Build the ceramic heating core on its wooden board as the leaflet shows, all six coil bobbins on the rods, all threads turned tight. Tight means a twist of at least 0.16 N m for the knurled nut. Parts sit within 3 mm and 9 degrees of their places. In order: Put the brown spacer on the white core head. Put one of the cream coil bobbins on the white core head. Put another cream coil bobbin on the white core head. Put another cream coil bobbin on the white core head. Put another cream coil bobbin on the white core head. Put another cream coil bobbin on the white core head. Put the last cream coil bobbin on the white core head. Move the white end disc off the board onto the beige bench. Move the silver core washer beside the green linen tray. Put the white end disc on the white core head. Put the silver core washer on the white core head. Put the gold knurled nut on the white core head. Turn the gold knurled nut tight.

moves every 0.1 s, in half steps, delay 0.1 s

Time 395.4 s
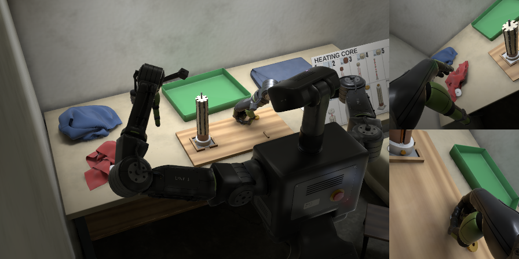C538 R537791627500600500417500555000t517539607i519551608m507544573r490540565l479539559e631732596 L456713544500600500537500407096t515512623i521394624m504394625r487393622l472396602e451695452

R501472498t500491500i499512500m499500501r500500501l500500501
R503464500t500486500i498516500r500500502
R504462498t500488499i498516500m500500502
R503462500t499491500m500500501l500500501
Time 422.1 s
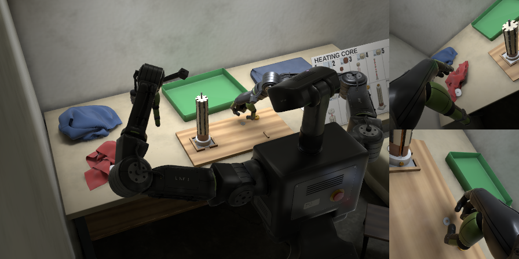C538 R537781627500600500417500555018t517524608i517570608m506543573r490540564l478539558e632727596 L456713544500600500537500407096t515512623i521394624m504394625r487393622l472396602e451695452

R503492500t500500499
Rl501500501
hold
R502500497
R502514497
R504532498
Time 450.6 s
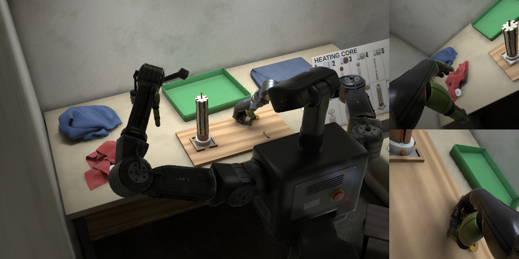C538 R537791627500600500417500555000t518536606i520551608m507543574r491540566l479539560e631732596 L456713544500600500537500407096t515512623i521394624m504394625r487393622l472396602e451695452

Rt500505500
Rt500505500
Rt500500499i500499499
Rt500502498i500497498m500500498r499500499l500500499
R503492500t500500498i500499498
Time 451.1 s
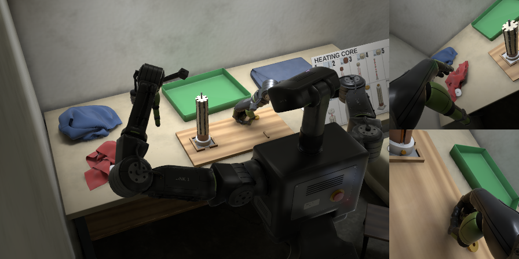C538 R537791627500600500417500555000t517539607i520551608m507543574r491540566l479539560e631732596 L456713543500600500537500407096t515512623i521394624m504394625r487393622l472396602e451695452

R503478500t500495501i499507500m500500499
R501466498t500488501i498516500m500500501r500500501l500500501
R501462498t500487501i498517501
R503462500i498513500
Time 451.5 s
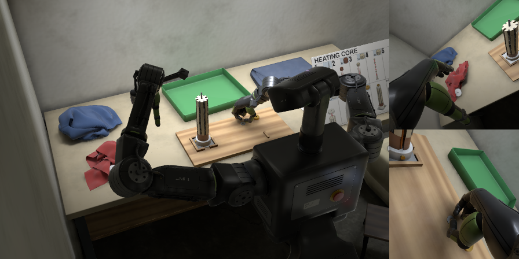C538 R537786627500600500417500555009t517530607i518564608m507543574r490540566l479539560e632730596 L456713543500600500537500407096t515512623i521394624m504394625r487393622l472396602e451695452

R503466500t500494501
R503474500t500497500
R501486498
hold
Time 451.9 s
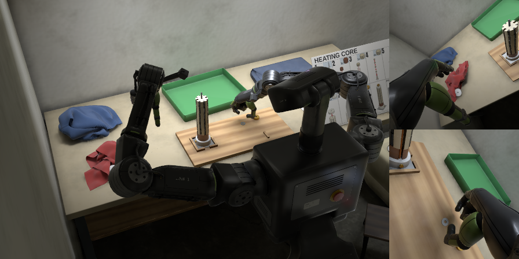C538 R537780627500600500417500555018t517524607i517570608m507543574r490540566l478539560e632727596 L456713544500600500537500407096t515512623i521394624m504394625r487393622l472396602e451695452

hold
hold
R503514500
R504532498
R504540498e500514500
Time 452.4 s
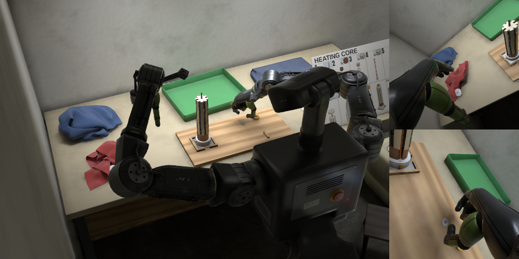C538 R537783627500600500417500555018t517524607i517570608m507543574r490540566l478539560e632729596 L456713543500600500537500407096t515512623i521394624m504394625r487393622l472396602e451695452

R503536500
R503528500
R503518500
R503506500
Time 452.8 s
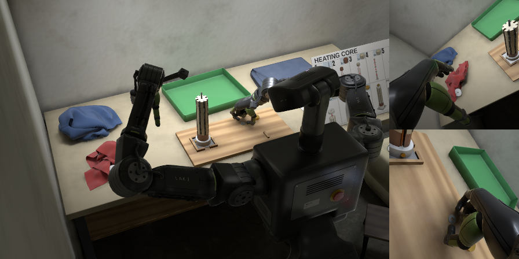C538 R537790627500600500417500555018t517524607i517570608m507543574r490540566l478539560e631731596 L456713544500600500537500407096t515512623i521394624m504394625r487393622l472396602e451695452

hold
hold
hold
Rt500505499i501495500
hold
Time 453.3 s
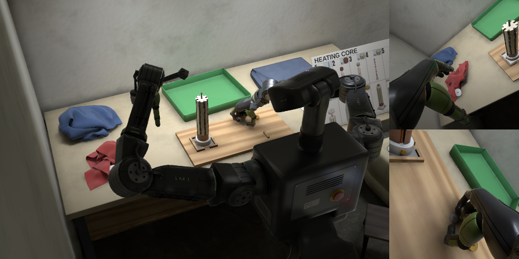C538 R537791627500600500417500555018t517524607i517570608m507543574r490540566l478539560e631732596 L456713544500600500537500407096t515512623i521394624m504394625r487393622l472396602e451695452

Ri501495500
Rt500502500i500495500
Ri500495500
Rt499497500i500495500
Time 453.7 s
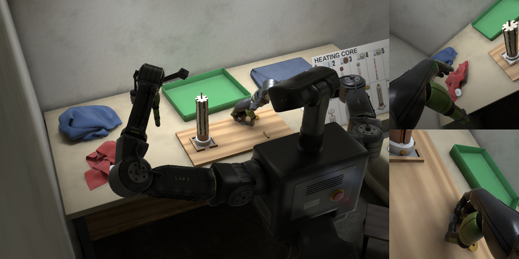C538 R537791627500600500417500555010t517529606i518564608m507543574r490540566l478539560e631732596 L456713544500600500537500407096t515512623i521394624m504394625r487393622l472396602e451695452

Rt500496500i501495500
Ri501495500
Ri501495500
Ri500495500
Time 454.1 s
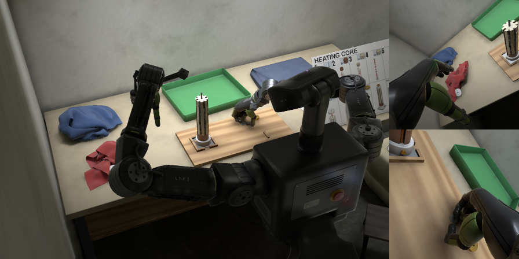C538 R537791627500600500417500555010t517525606i519557608m507543574r490540566l478539560e631732596 L456713544500600500537500407096t515512623i521394624m504394625r487393622l472396602e451695452

Ri500495500
Ri500499500
Rt500504499i500498498m500500499r500500499l500500499
Rt500505500i500498500m500500501r500501500l501500500
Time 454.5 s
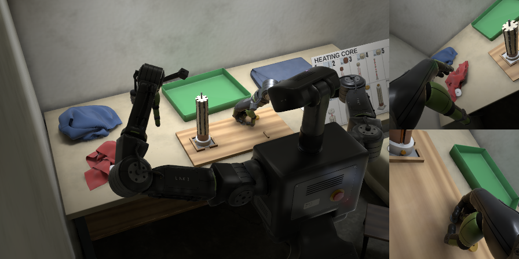C538 R537791627500600500417500555008t517526606i519553608m507543574r490540566l478539560e631732596 L456713544500600500537500407096t515512623i521394624m504394625r487393622l472396602e451695452

hold
Rt500504501r500500501
Rt500505500
Rt500505500
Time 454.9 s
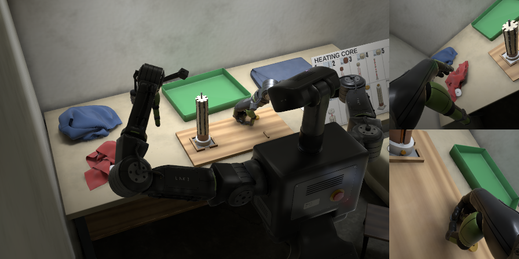C538 R537791627500600500417500555001t517531607i519552608m507543575r490540566l479539560e631732596 L456713544500600500537500407096t515512623i521394624m504394625r487393622l472396602e451695452

Rt500505500
Rt500505500
Rt500505500
Rt500505500
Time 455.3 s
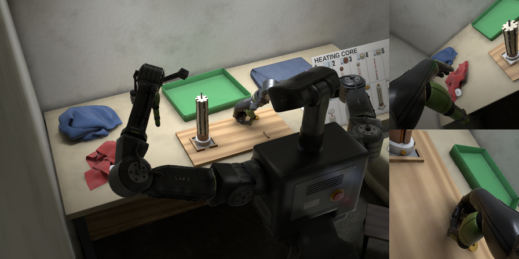C538 R537791627500600500417500555000t517538607i519552608m507543575r490540566l479539560e631732596 L456713544500600500537500407096t515512623i521394624m504394625r487393622l472396602e451695452

Rt500505500
Rt500501499i500498499m499500500
Rt501502498i501496498m500500497r500500498l500500498
R503492500t500500498i500498498m500500498
R503480500t500494500i499507500m500500499r500500499l500500499
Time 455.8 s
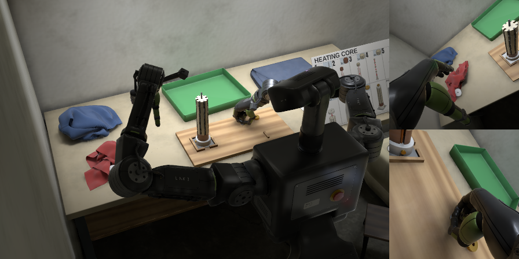C538 R537791627500600500417500555000t518540607i519551608m506543573r490540565l479539559e631732596 L456713544500600500537500407096t515512623i521394624m504394625r487393622l472396602e451695452

R501468498t499488501i498516500m500500501r500500501l500500501
R502462497t499485501i498517500m500500502
R504462498t500490500i499513500
R503464500t500494500i499506500
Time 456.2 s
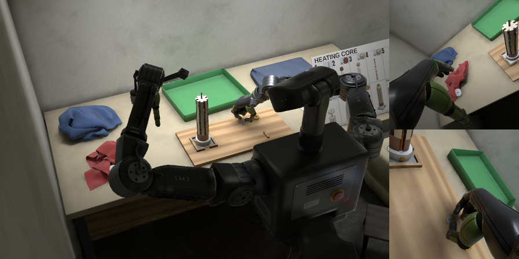C538 R537784627500600500417500555013t517527607i517566608m507543574r490540566l479539559e632729596 L456713543500600500537500407096t515512623i521394624m504394625r487393622l472396602e451695452

R501474498t500498499
R501486498
hold
R503498500
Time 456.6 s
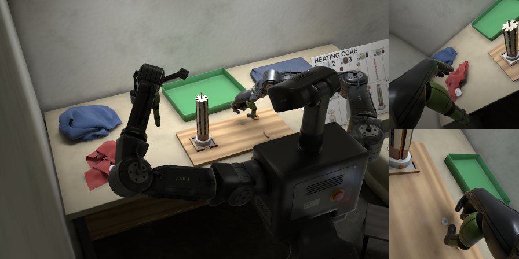C538 R537780627500600500417500555018t517524606i517570608m507543574r490540566l479539559e632727596 L456713544500600500537500407096t515512623i521394624m504394625r487393622l472396602e451695452

hold
R503508500
R503524500
R501538498e499514502
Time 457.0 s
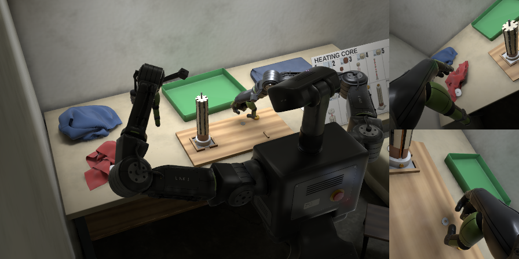C538 R537782627500600500417500555018t517524606i517570608m507543574r490540566l479539559e632728596 L456713543500600500537500407096t515512623i521394624m504394625r487393622l472396602e451695452

R501540498e494512501
R503534500
R503524500
R503512500
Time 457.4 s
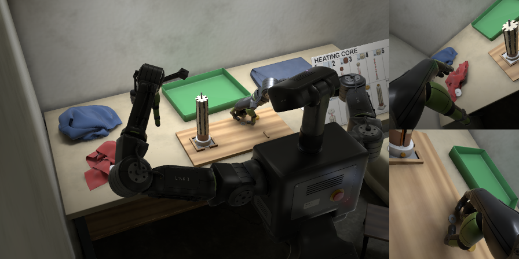C538 R537790627500600500417500555018t517524606i517570608m507543574r490540566l479539559e631731596 L456713544500600500537500407096t515512623i521394624m504394625r487393622l472396602e451695452

hold
hold
R501498498
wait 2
Rt501505500i501495500
hold
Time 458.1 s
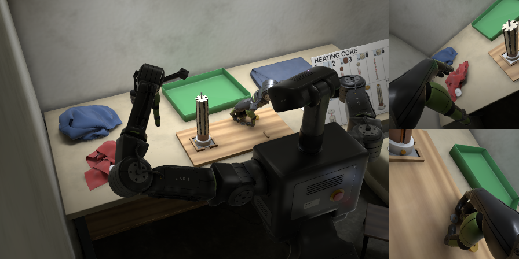C538 R537791627500600500417500555017t517525606i517569608m507543574r490540566l479539559e631732596 L456713544500600500537500407096t515512623i521394624m504394625r487393622l472396602e451695452

Ri501495500
Ri500495500
Ri500495500
Rt500501500i501495500
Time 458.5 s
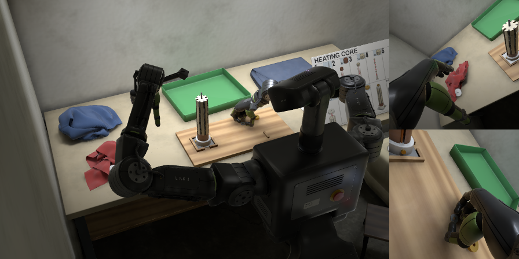C538 R537791627500600500417500555010t518529606i518564608m507543574r490540566l479539559e631732596 L456713544500600500537500407096t515512623i521394624m504394625r487393622l472396602e451695452

Rt500503500i501495500
Rt500504500i501495500
Rt500504500i500495500
Rt500504500i500495500
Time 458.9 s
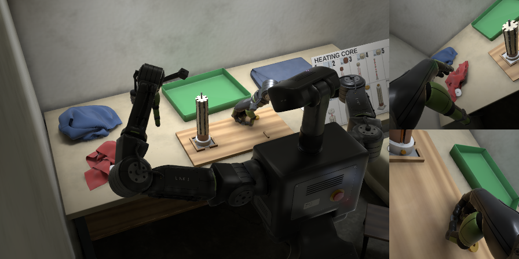C538 R537791627500600500417500555002t518533606i519557608m507543574r490540566l479539559e631732596 L456713544500600500537500407096t515512623i521394624m504394625r487393622l472396602e451695452

Rt500503500i501495500
Rt500503500i501496500
Rt500503500
Rt500501499i500498499m500500499
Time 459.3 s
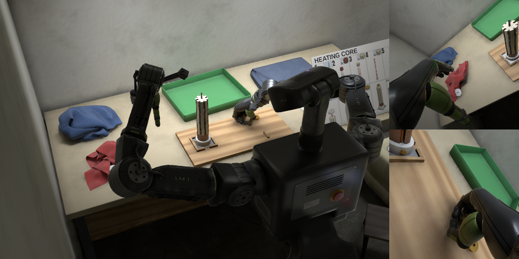C538 R537791627500600500417500555000t518537606i520551608m507543574r490540566l479539559e631732596 L456713544500600500537500407096t515512623i521394624m504394625r487393622l472396602e451695452

Rt500503498i500496498m500500497r500500497l500500498
Rt500503498l501500497
Rm500500497r500500497
Rt500501500i500499499m500500497r500500497l501501497
Rt500501500m500500497l500500498
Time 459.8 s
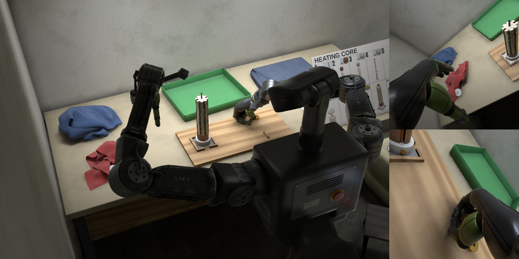C538 R537791627500600500417500555000t518538605i520549607m507543571r490540562l479539556e631732596 L456713544500600500537500407096t515512623i521394624m504394625r487393622l472396602e451695452

R503496500i500499500
R503484500t500498501i499504501m499500500r500500501l500500501
R503472500t500494499i498513501m499500502r500500503l500500502
R501464498t499489500i498516500m500501504r500501504l500500503
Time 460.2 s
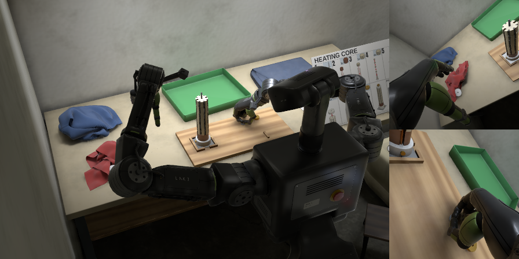C538 R537789627500600500417500555000t518536606i519554608m506543569r490540562l479540556e632731596 L456713544500600500537500407096t515512623i521394624m504394625r487393622l472396602e451695452

R502462497t499488501i498516500
R503464500i499510500m500500502r500500502l500500502
R503468500m500500502r500500502
R503478500
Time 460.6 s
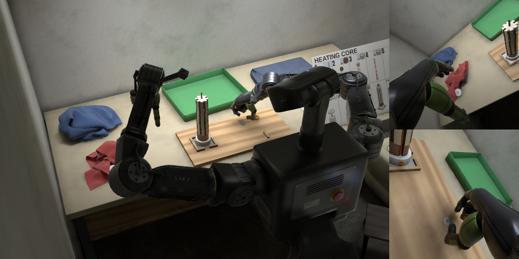C538 R537781627500600500417500555017t517524607i517570608m506544573r490540565l478539559e632728596 L456713544500600500537500407096t515512623i521394624m504394625r487393622l472396602e451695452

hold
hold
hold
R501516498
R502534497
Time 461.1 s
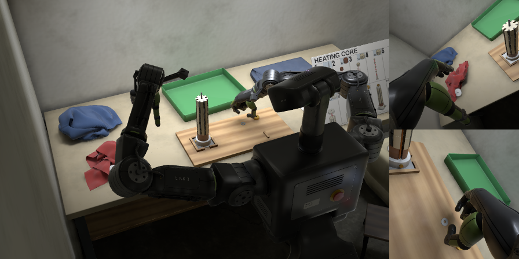C538 R537781627500600500417500555018t517524607i517570608m506544574r490540566l478539559e632727596 L456713544500600500537500407096t515512623i521394624m504394625r487393622l472396602e451695452

R504540498
R503536500e497514500
R503528500e497508500
R501518498
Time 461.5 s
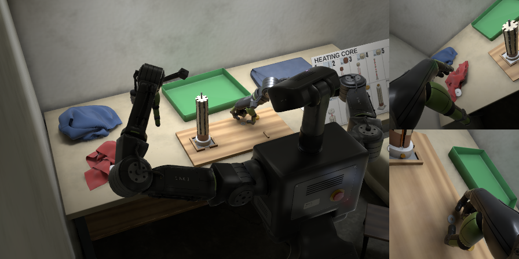C538 R537789627500600500417500555018t517524607i517570608m506544574r490540566l478539559e632731596 L456713544500600500537500407096t515512623i521394624m504394625r487393622l472396602e451695452

R501508498
hold
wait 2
Rt501505500i501495500
hold
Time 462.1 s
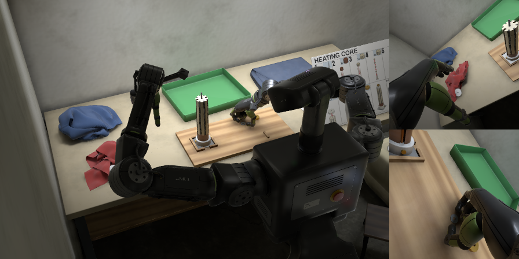C538 R537791627500600500417500555018t517524607i517570608m506544574r490540566l478539559e631732596 L456713544500600500537500407096t515512623i521394624m504394625r487393622l472396602e451695452

Ri501495500
Ri500495500
Rt500501500i500495500
Rt499497500i500495500
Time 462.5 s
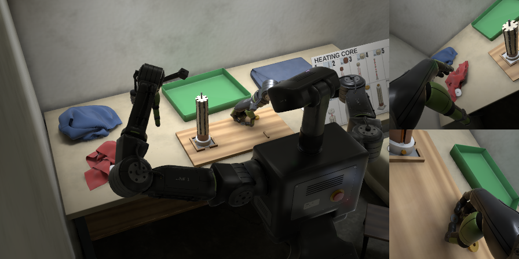C538 R537791627500600500417500555010t518529607i518563608m507544574r490540566l478539559e631732596 L456713544500600500537500407096t515512623i521394624m504394625r487393622l472396602e451695452

Rt499496500i500495500
Ri501495500
Ri501495500
Ri500495500
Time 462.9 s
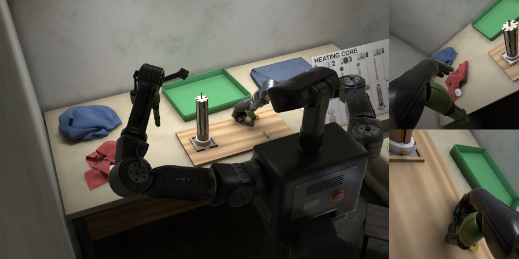C538 R537791627500600500417500555010t517526607i519558608m507544574r490540566l478539559e631732596 L456713544500600500537500407096t515512623i521394624m504394625r487393622l472396602e451695452

Ri500495500
Rt500501499i500499499
Rt501505498i501498498m500500499r500500498l501500499
Rt501506499i501497498m500500497r500500497l501500497
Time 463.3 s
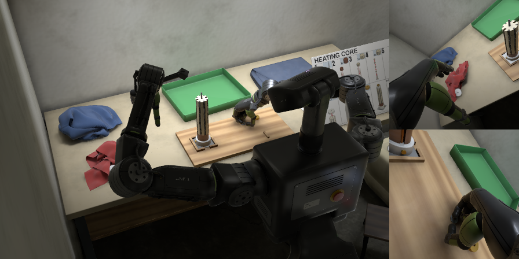C538 R537791627500600500417500555008t517526607i519553608m507544574r490540566l478539559e631732596 L456713544500600500537500407096t515512623i521394624m504394625r487393622l472396602e451695452

hold
Rt500503501i500499501m500500501r500500501l500500502
Rt500504501
Rt500504501
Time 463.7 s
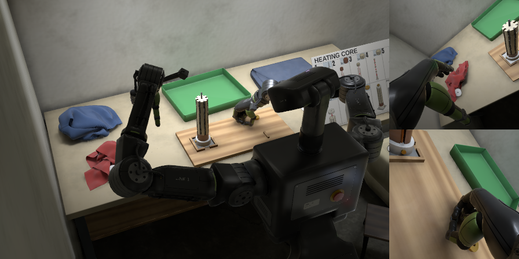C538 R537791627500600500417500555000t518532606i520551607m507544572r490540565l479539558e631732596 L456713544500600500537500407096t515512623i521394624m504394625r487393622l472396602e451695452

Rt500505500
Rt500505500
Rt500505500
Rt500505500
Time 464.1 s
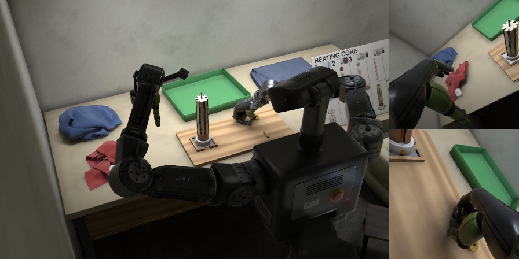C538 R537791627500600500417500555000t518537607i520551607m507544574r490540566l479539560e631732596 L456713544500600500537500407096t515512623i521394624m504394625r487393622l472396602e451695452

Rt500505499
Rt500502498i500498499l500500499
Rt501503497i501495497m500500497r500500497l500500497
R503492500t500501498i500497498m500500498r500500498l500500498
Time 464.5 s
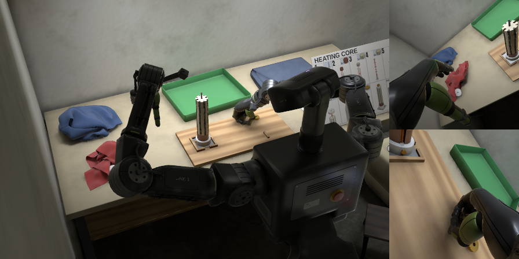C538 R537791627500600500417500555000t517540606i520551607m507544573r490540565l479540559e631732596 L456713544500600500537500407096t515512623i521394624m504394625r487393622l472396602e451695452

R504480498t500495500i499506500r500500499
R504466498t499487501i498516501m500499502r500500502l500500501
R503460500t499485501i498517501m500500502l500500502
R501462498t500490500i498513500
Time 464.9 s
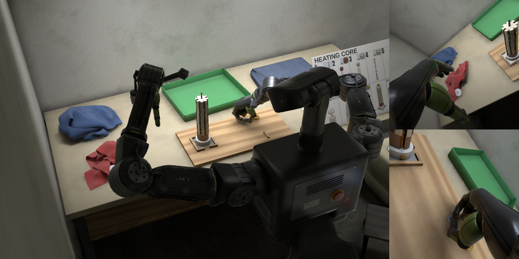C538 R538785627500600500417500555009t517530607i518564608m507543573r490540565l478539559e632729596 L456713543500600500537500407096t515512623i521394624m504394625r487393622l472396602e451695452

R501466498t500494501
R501474498t500498500
R503486500t500498500i500501500
hold
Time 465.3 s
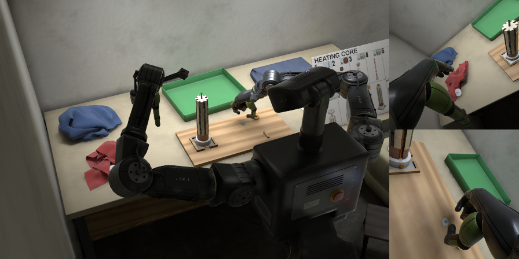C538 R537781627500600500417500555018t517524607i517570607m507544574r490540566l478540560e632727596 L456713544500600500537500407096t515512623i521394624m504394625r487393622l472396602e451695452

hold
hold
R503514500
R503532500
R503540500
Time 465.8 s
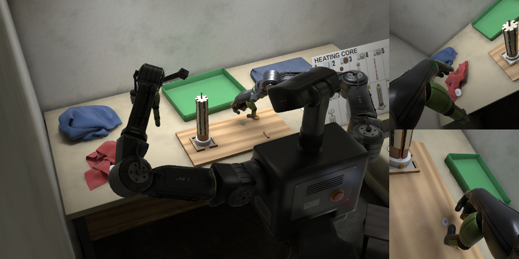C538 R537782627500600500417500555018t517524607i517570607m507544574r490540566l478540560e632728596 L456713543500600500537500407096t515512623i521394624m504394625r487393622l472396602e451695452

R501536498e497512500
R503528500
R503516500
R503508500
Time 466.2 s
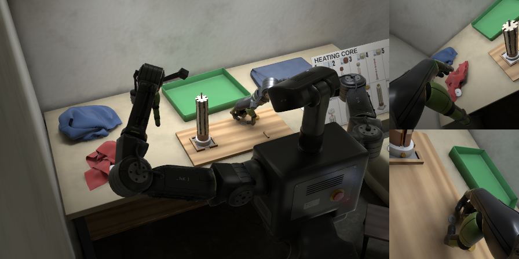C538 R538790627500600500417500555019t517524607i517570607m507544574r490540566l478540560e632731596 L456713544500600500537500407096t515512623i521394624m504394625r487393622l472396602e451695452

hold
hold
hold
Rt500505500i500495500
hold
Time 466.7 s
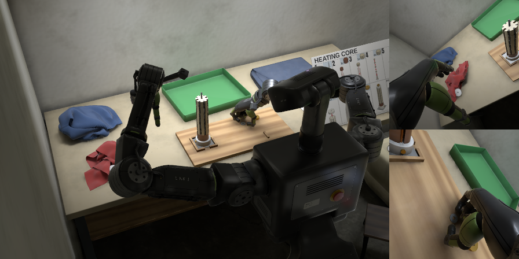C538 R538791627500600500417500555018t517524607i517570607m507544574r490540566l478540560e631732596 L456713544500600500537500407096t515512623i521394624m504394625r487393622l472396602e451695452

hold
Ri501495500
Rt500501500i500495500
Rt500497500i501495500
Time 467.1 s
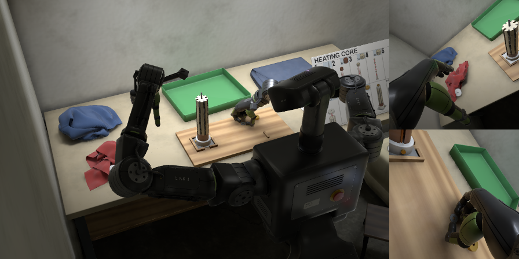C538 R538791627500600500417500555010t517529607i518563608m507544574r490540566l478540560e631732596 L456713544500600500537500407096t515512623i521394624m504394625r487393622l472396602e451695452

Ri501495500
Ri501495500
Ri500495500
Rt500499500i500495500
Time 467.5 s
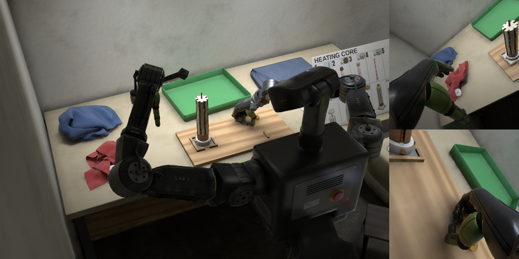C538 R538791627500600500417500555010t517526607i519557608m507544574r490540566l478540560e631732596 L456713544500600500537500407096t515512623i521394624m504394625r487393622l472396602e451695452

Ri500495500
Rt500501500i500497500
Rt500504499i500499499r500500499l501500499
Rt500505500i500498500r499500500l501500500
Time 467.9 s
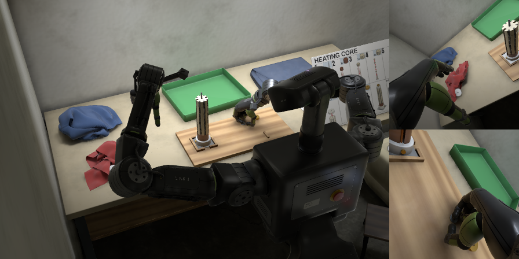C538 R538791627500600500417500555007t517527607i519553608m507544574r490540566l478540559e631732596 L456713544500600500537500407096t515512623i521394624m504394625r487393622l472396602e451695452

Rt500505500
Rt500505500r500500501
Rt500505500
Rt500505500
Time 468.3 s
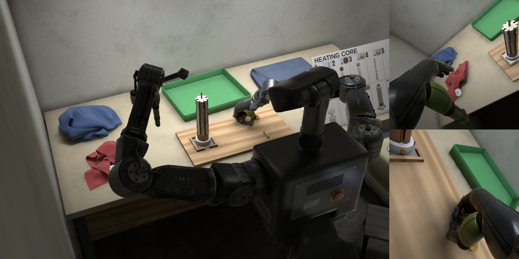C538 R538791627500600500417500555000t517533606i519551608m507544574r490540566l479539560e631732596 L456713544500600500537500407096t515512623i521394624m504394625r487393622l472396602e451695452

Rt500505500
Rt500505500
Rt500505500
Rt500505500
